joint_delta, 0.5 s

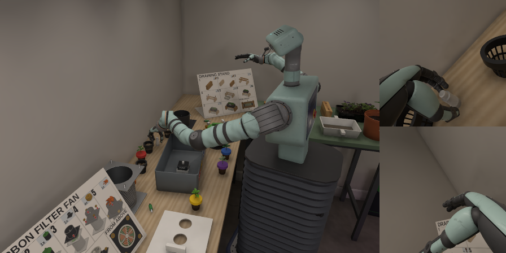R joints -15 66 47 110 113 -42 71, 443 -480 388, 62 77 -15, 78 -62 5, 81, tips 13 -10 103, 18 89 104, 3 90 105. L joints 62 20 -37 54 47 -69 64, 684 113 35, 1 -14 -99, -99 -10 0, 37, tips 13 -14 105, 20 -63 105, 6 -63 105. Torso joints 247. Base. Camera -148 1176 829, 44 -76 -47, -87 -50 -1

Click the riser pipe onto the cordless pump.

L499495497489494513497498t500497500i500502500m500501500 B500500500
